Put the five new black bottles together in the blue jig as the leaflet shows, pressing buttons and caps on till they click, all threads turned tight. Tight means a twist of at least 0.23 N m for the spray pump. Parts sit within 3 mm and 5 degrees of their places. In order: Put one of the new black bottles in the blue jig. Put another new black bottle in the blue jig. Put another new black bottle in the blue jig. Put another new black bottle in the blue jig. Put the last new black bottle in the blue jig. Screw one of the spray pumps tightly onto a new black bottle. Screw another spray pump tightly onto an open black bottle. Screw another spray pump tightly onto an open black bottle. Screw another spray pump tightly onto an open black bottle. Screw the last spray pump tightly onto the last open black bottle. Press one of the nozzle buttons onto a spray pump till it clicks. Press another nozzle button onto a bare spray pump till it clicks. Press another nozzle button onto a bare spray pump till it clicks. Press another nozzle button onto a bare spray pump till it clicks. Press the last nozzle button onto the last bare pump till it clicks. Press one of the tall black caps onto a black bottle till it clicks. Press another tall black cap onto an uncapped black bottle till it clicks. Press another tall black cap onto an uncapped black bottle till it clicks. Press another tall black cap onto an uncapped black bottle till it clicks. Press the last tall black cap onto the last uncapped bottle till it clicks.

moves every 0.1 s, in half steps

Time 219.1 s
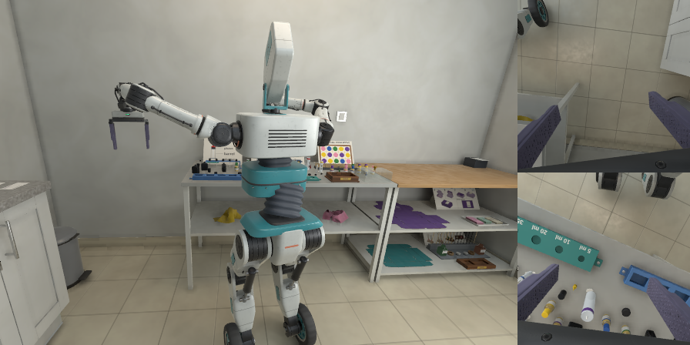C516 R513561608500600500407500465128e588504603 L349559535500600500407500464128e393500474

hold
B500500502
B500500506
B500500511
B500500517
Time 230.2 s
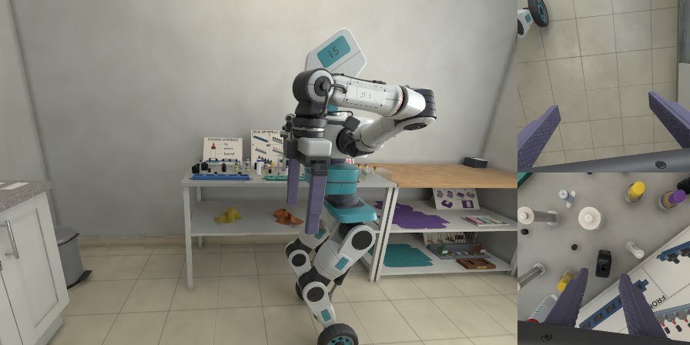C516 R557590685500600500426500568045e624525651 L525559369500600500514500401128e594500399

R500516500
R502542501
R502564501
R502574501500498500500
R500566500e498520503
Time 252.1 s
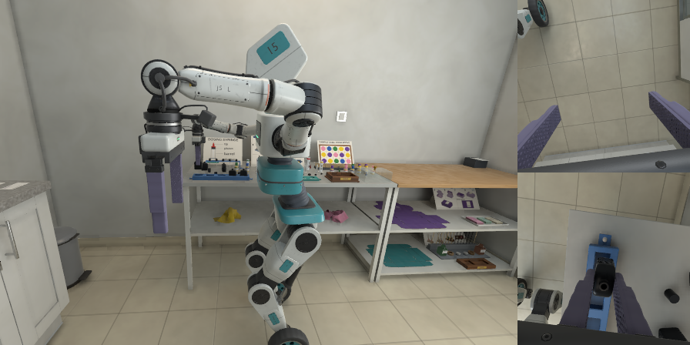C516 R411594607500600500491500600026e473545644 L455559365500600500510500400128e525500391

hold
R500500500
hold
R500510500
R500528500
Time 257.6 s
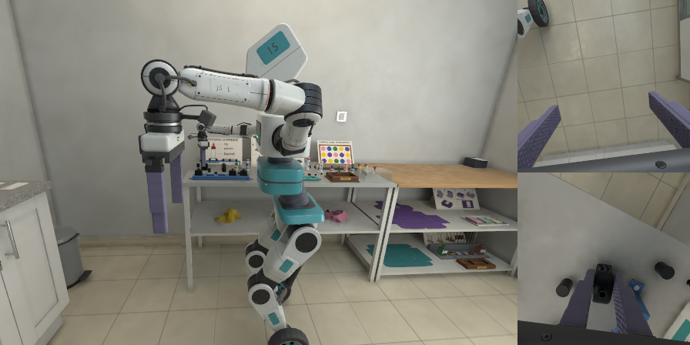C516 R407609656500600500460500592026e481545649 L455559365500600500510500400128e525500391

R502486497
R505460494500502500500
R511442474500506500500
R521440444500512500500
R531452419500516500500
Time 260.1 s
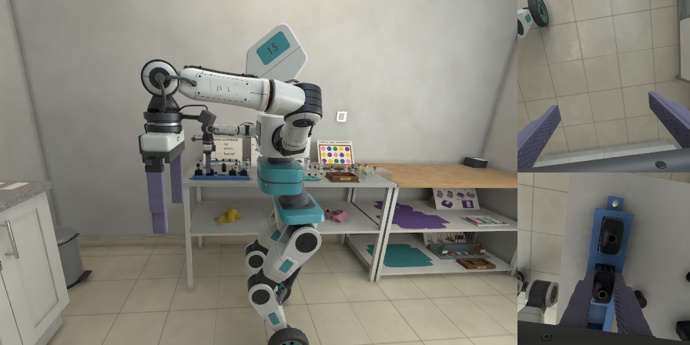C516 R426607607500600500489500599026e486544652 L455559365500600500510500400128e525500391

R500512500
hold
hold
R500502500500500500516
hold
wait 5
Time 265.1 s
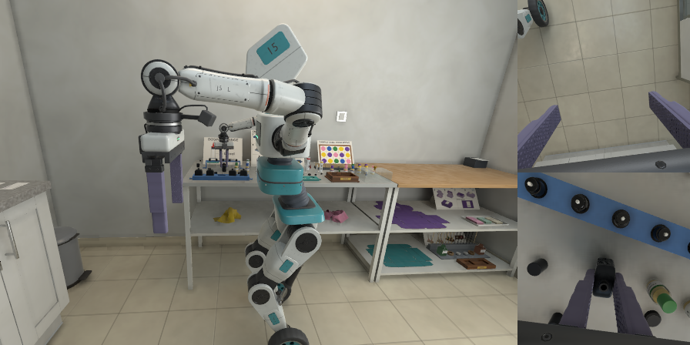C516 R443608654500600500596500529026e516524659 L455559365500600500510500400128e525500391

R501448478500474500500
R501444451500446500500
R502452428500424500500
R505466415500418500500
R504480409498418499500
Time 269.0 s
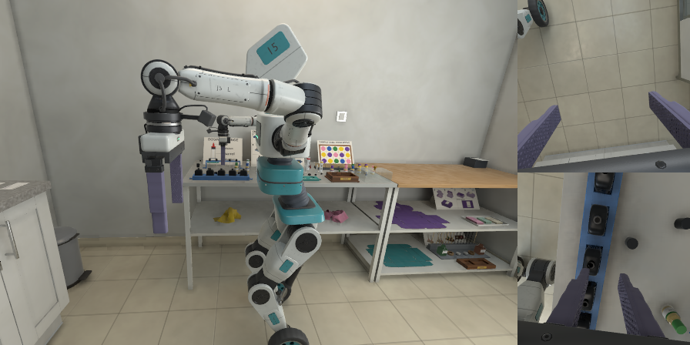C516 R448593617500600500487500599042e509529659 L455559365500600500510500400128e525500391

R526474595500484500500
R529484600500484500500
R528492601500482500500
R527496603500482500500e553472488
R528498601500484500500
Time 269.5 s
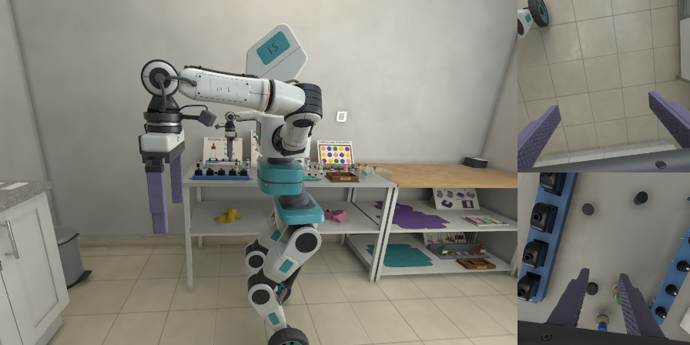C516 R455590646500600499471501596042e528516657 L455559365500600500510500400128e525500391

R528500601503484500500
R528500601503482500490
R528500601501482498500
R525500592500484500500
R520500571502490501500
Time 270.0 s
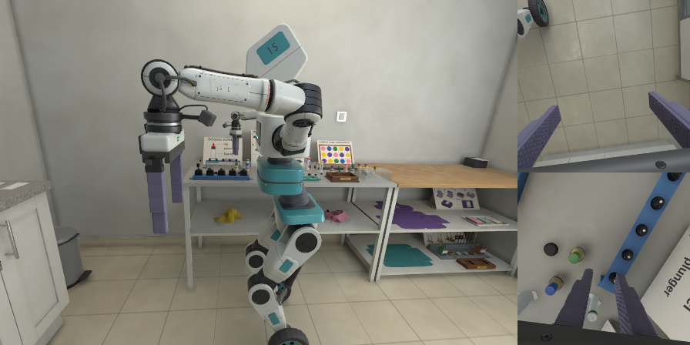C516 R462590672500600499457501590032e535512655 L455559365500600500510500400128e525500391

R513500547
R505500521503498500500
R501500506
hold
hold
hold
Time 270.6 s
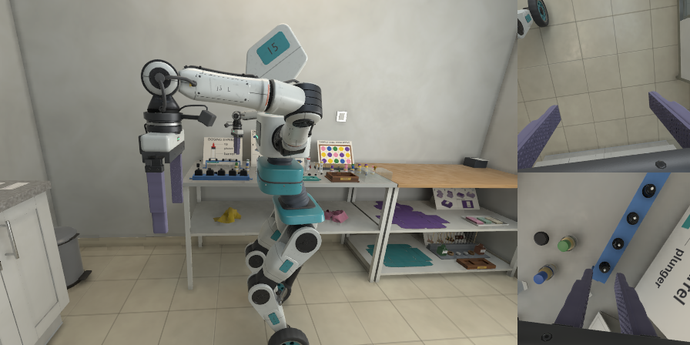C516 R463590677500600500456500590032e535512655 L455559365500600500510500400128e525500391

hold
R498500499
hold
R498500499
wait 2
R500520500
R499538502
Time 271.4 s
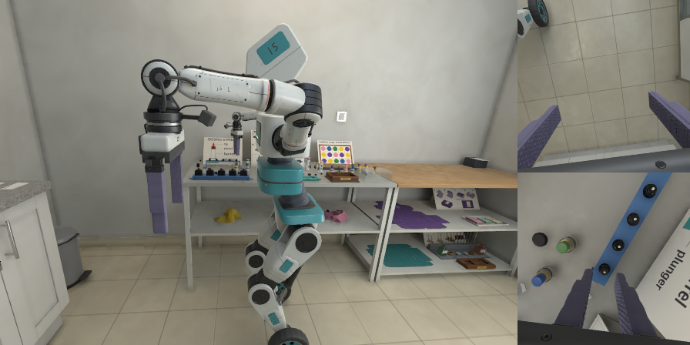C516 R463593676500600500456500590032e535512655 L455559365500600500510500400128e525500391

R500546503
R500546503e497516505
R500538500e495512504
R500526500e496504502
R501512498
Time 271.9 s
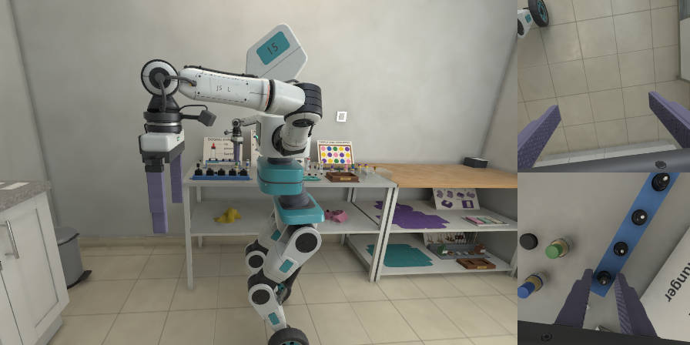C516 R463602677500600500456500590032e533515656 L455559365500600500510500400128e525500391

R500504500
hold
hold
R500498500500500500468
hold
R500500500
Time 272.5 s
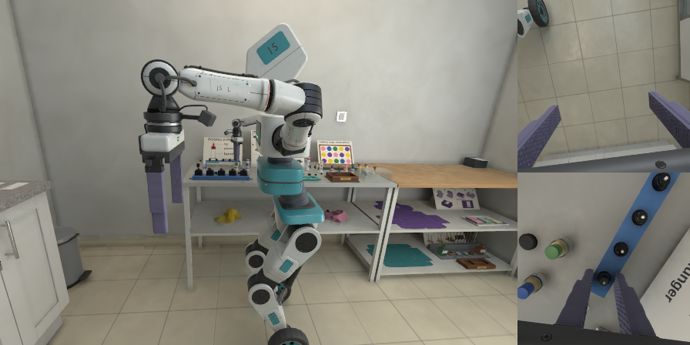C516 R463602677500600500456500590020e533515656 L455559365500600500510500400128e525500391

hold
R500496500
R500472500
R500446500
R499432494500498500500
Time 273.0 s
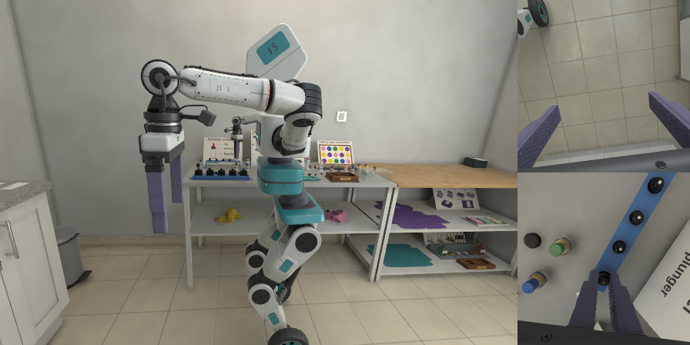C516 R463596677500600500456500590015e534514656 L455559365500600500510500400128e525500391

R500434483498492499500
R501450451498466499500
R498468420500438500500
R498484403500422500500e512502497
R499492396498414499500e504510501
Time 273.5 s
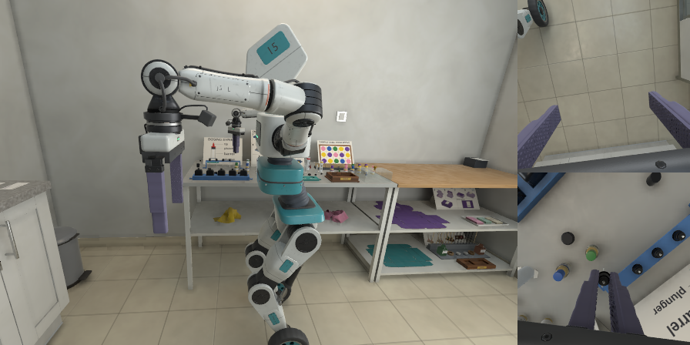C516 R463584661500600501424499564015e538512654 L455559365500600500510500400128e525500391

R497496392498412499500e499514504
R498498390498410499500
R498500390498410499500
R498502390497410498500
R499502391497412498500
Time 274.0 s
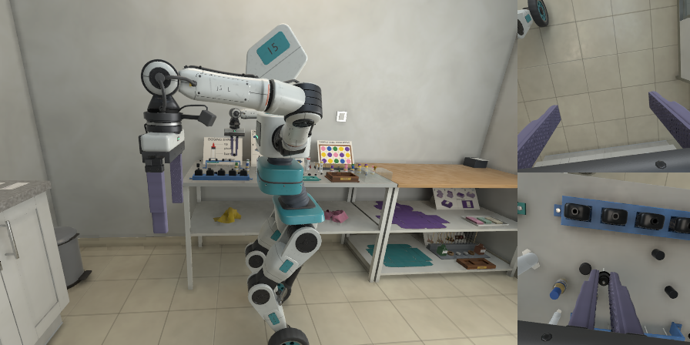C516 R463584631500600501401500484015e534516656 L455559365500600500510500400128e525500391

R497500397497418500500
R499500418497440500500
R500502441498466499500
R501502468498486499500
R500500490
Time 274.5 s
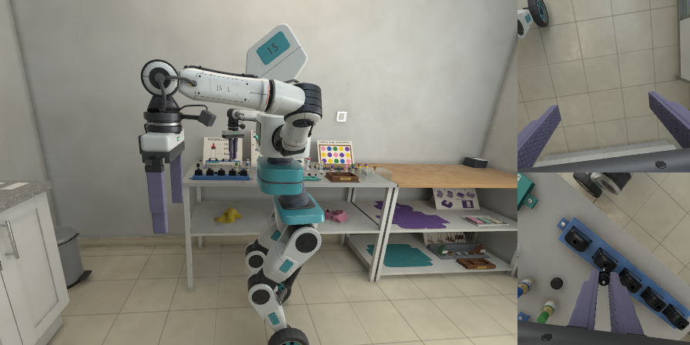C516 R463584612500600500420500440015e521522659 L455559365500600500510500400128e525500391

hold
hold
R497516500500494500500
R496532499500488500500
R496542499500480500500
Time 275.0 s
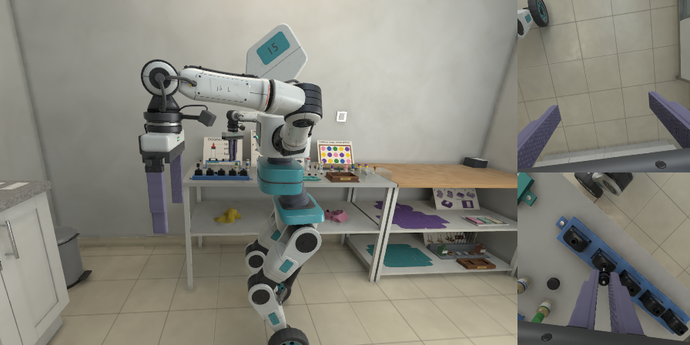C516 R463587611500600500422500437015e521522659 L455559365500600500510500400128e525500391

R498548499502476501500
R500550500502476501500
R502544501500476500500
R500530500499474502500
R500516500499468502500
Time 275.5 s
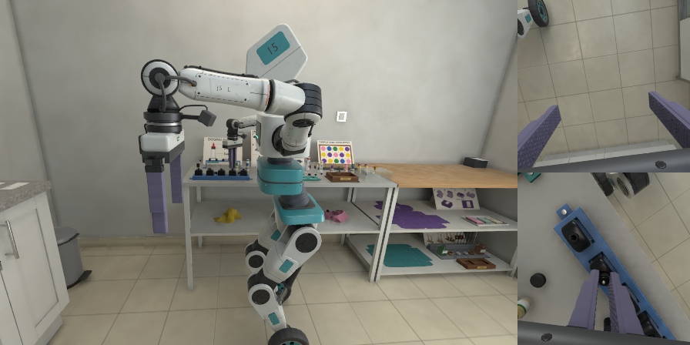C516 R463599611500600500440500420015e520522659 L455559365500600500510500400128e525500391

R500506500500442500500
R500506500501416498500
R499508502500406500500e497510500
R500508503500406500500
R500508503500410500500
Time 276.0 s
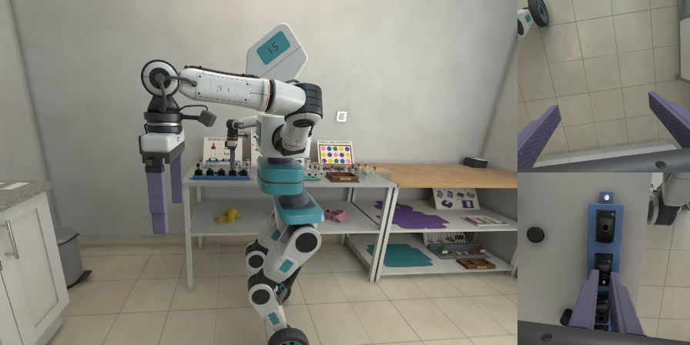C516 R463599611500600500509500400015e520523659 L455559364500600500510500400128e525500391

R500510503500420500500
R500512503500452500500
R499516502500488500500
R499516502500524500500
R500516503500556500500
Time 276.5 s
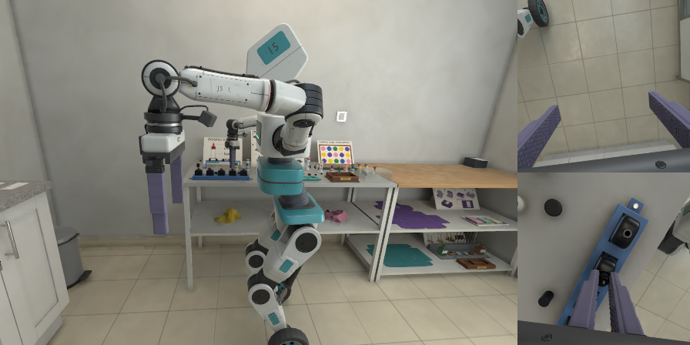C516 R463599611500600500538500408015e520523659 L455559364500600500510500400128e525500391

R500516503500584500500
R502516501500604500500
R503516500498614499500
R501516498498614499500
R501516498498614499500
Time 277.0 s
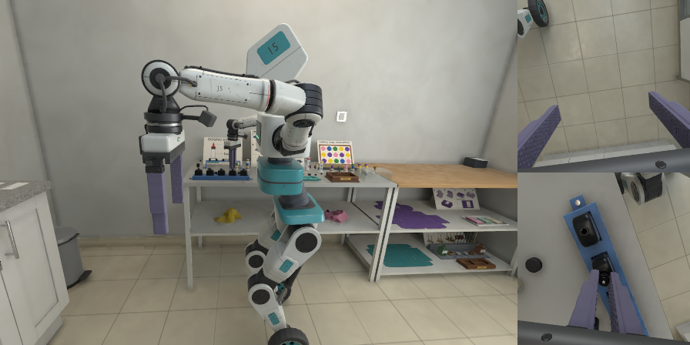C516 R463599612500600501448500414015e520522659 L455559364500600500510500400128e525500391

R501516498498616499500e497506500
R501516498499616502500e504506501
R500516500500614500500
R501516498498614499500
R501516498499616502500
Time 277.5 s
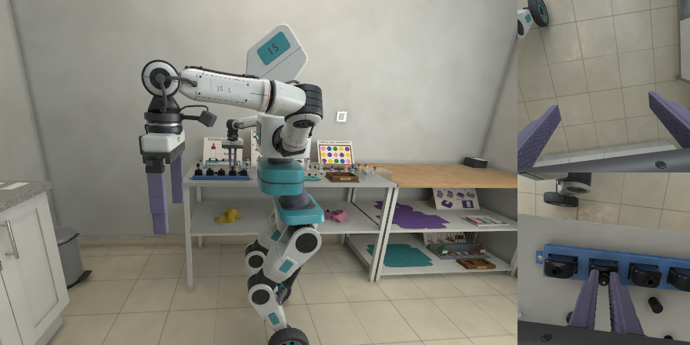C516 R463599612500600500400500504015e520523659 L455559364500600500510500400128e525500392

R498516499499616502500
R498516499498614499500
R498516499500614500500
R498516499500616500500
R498516499500616500500
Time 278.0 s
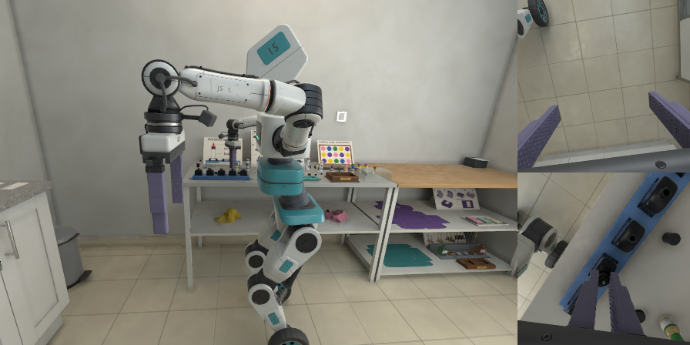C516 R463599612500600500456500590015e520522659 L455559364500600500510500400128e525500392

R498516499500614500500e500504503
R498516499500614500500e500506503
R498516499500616500500e499502502
R498516499500616500500e497500500
R498516499500614500500e497504500
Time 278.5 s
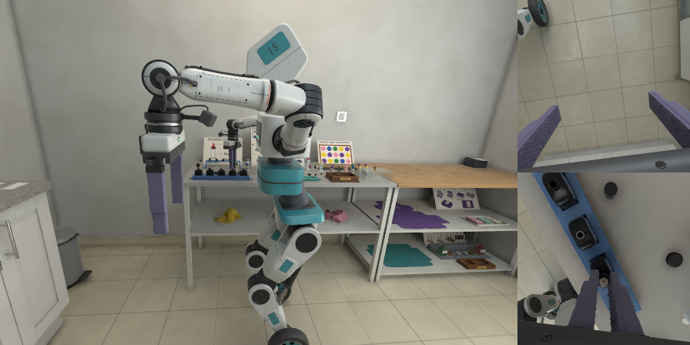C516 R463599611500600500558500581015e520522659 L455559364500600500510500400128e525500391

R498516499500614500500
R498516499500616500500
R498516499500616500500
R498516499500614500500
R498516499500614500500
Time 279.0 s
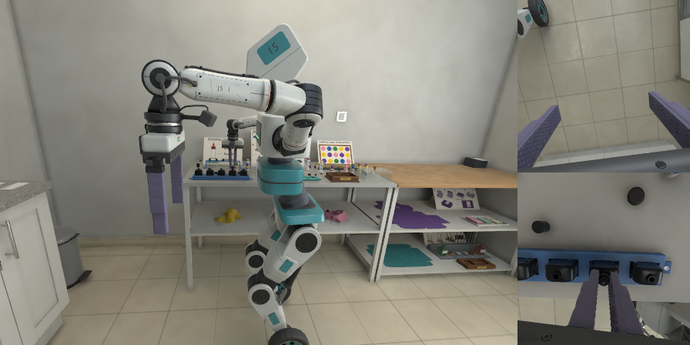C516 R463599611500600500599500488015e520522659 L455559364500600500510500400128e525500391

R498516499500608500500
R497516500500568500500
hold
R497514500500506500500
hold
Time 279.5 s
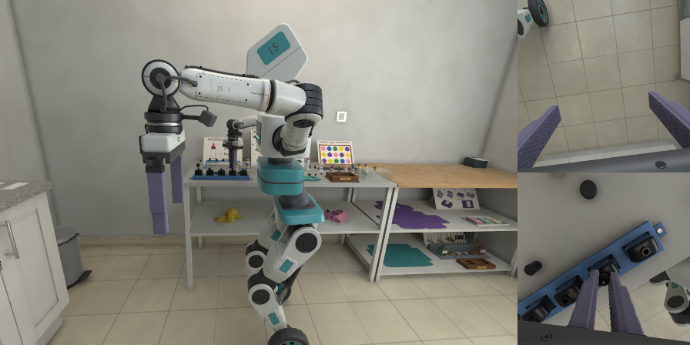C516 R463599611500600500581500442015e520522659 L455559364500600500510500400128e525500391

hold
hold
hold
R500500500500500500500
hold
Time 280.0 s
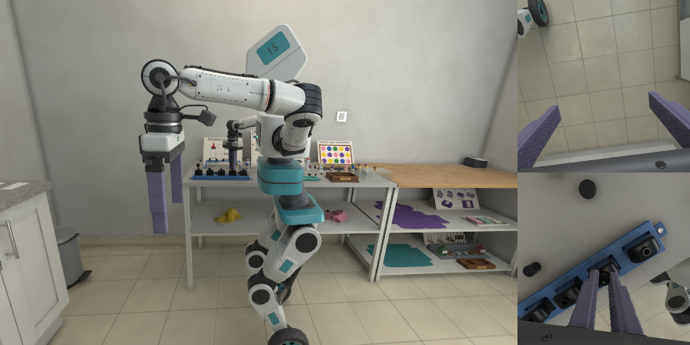C516 R463600611500600500581500441015e520522659 L455559365500600500510500400128e525500391

hold
hold
R500500500500500500510
hold
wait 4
R499502502500484500500
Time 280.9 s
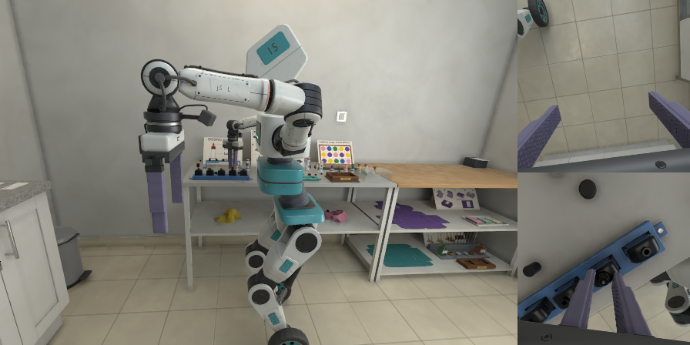C516 R463600611500600500581500441025e520522659 L455559365500600500510500400128e525500391

R499504502500440500500
R500506500500404500500
R500504500500392500500
R500500500500390500500
R500500500500388500500
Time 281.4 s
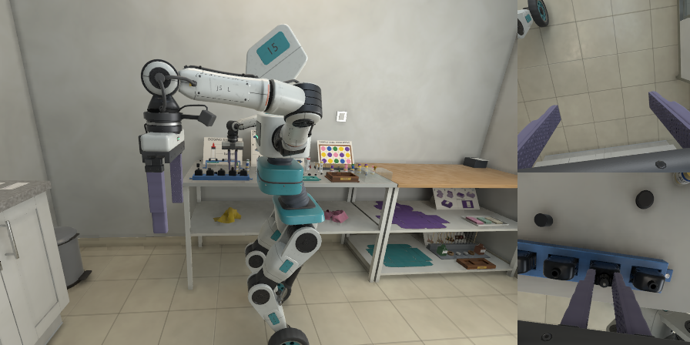C516 R463601611500600500598500520025e520521659 L455559365500600500510500400128e525500391

R500500500500388500500
R500500500500388500500
R500500500500388500500e502506501
R500500500500388500500
R500500500500390500500
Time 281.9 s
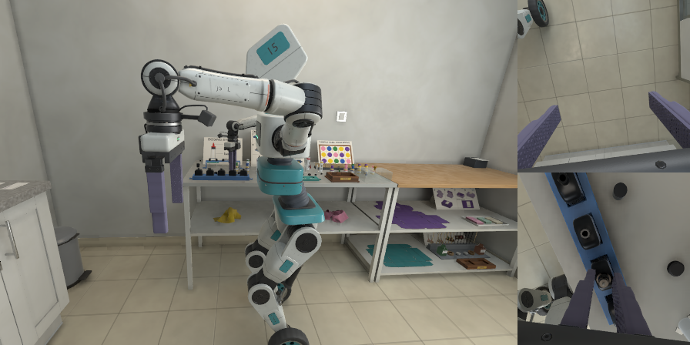C516 R463601611500600500529500596025e519522659 L455559365500600500510500400128e525500391

R500502500500390500500
R500500500500388500500
R500500500500388500500
R500500500498388499500
R500500500498388499500
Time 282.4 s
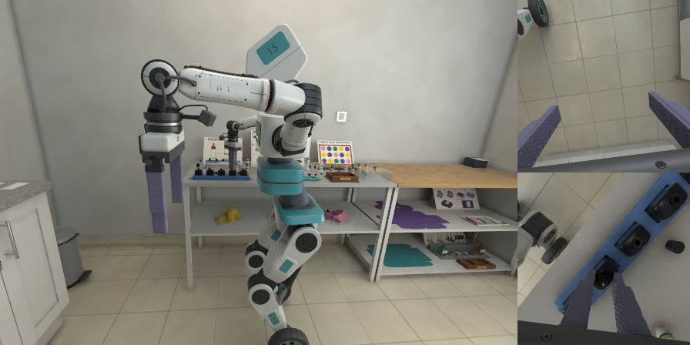C516 R463601611500600500431500572025e519521659 L455559365500600500510500400128e525500391

R500500500500390500500e502506501
R500500500500390500500
R500500500500388500500
R500502500500388500500
R500500500500406500475
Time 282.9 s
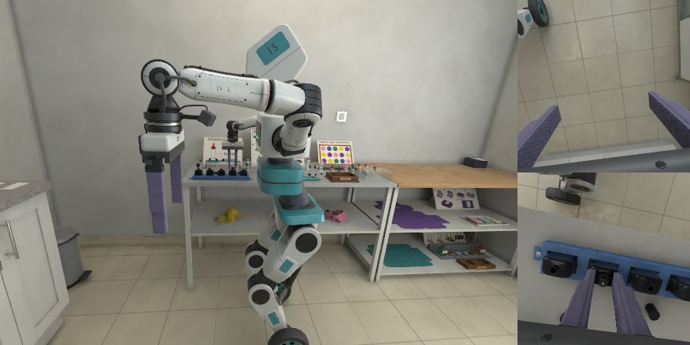C516 R463601611500600500403500475025e520522659 L455559365500600500510500400128e525500392

R500500500500450500500
R500500500500486500500
hold
hold
hold
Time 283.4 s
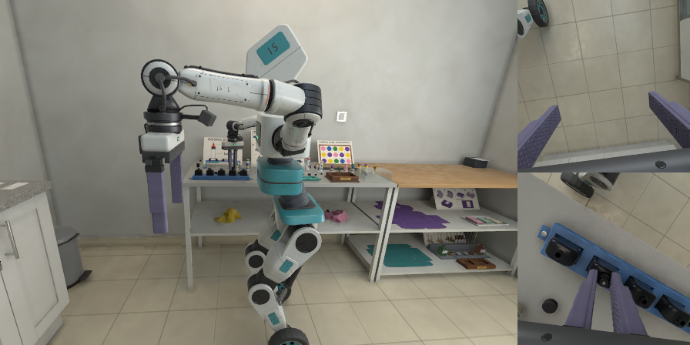C516 R463601611500600500411500454019e520522659 L455559365500600500510500400128e525500392

R500500500500506500500
R500502500500520500500
R499502502500544500500
R499502502500578500500
R500502500500602500500
